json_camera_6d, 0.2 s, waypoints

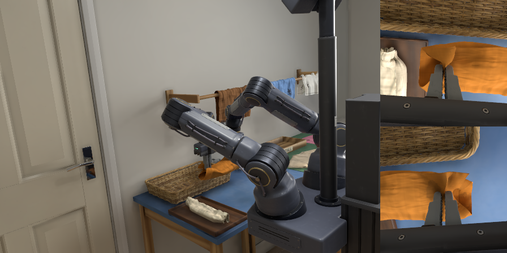R 198 150 1570, -3 97 24, 77 -13 63, 4. L 79 181 1475, 8 94 32, 76 -26 59, 3. Base. Camera 631, -9 -98 -20
{"right": {"position": [0.198, 0.150, 1.570], "rotation": [-0.642, -0.198, 0.741, 0.766, -0.131, 0.629], "gripper": 0.004}, "left": {"position": [0.079, 0.181, 1.475], "rotation": [-0.646, -0.194, 0.739, 0.760, -0.264, 0.595], "gripper": 0.003}, "base": [0.000, 0.000, 0.000]}

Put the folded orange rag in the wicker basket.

{"right": {"position": [0.181, 0.151, 1.574], "rotation": [-0.642, -0.186, 0.744, 0.767, -0.137, 0.627], "gripper": 0.004}, "left": {"position": [0.063, 0.182, 1.478], "rotation": [-0.645, -0.186, 0.741, 0.759, -0.261, 0.596], "gripper": 0.005}, "base": [0.000, 0.001, 0.000]}
